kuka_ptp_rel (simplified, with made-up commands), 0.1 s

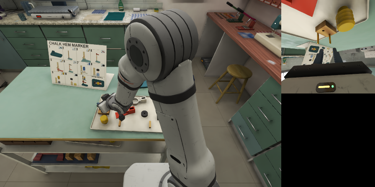R joints -38 23 135 -19 -32 9, 463 365 99, 51 62 -59, -77 64 0, 32. Torso joints 516. Base. Camera 3 150 667, 68 0 -73, 0 -100 0

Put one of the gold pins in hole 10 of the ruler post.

PTP_REL {A1 -0.29, A2 -0.16, A3 -0.07, A4 0.15, A5 0.55, A6 -0.01}
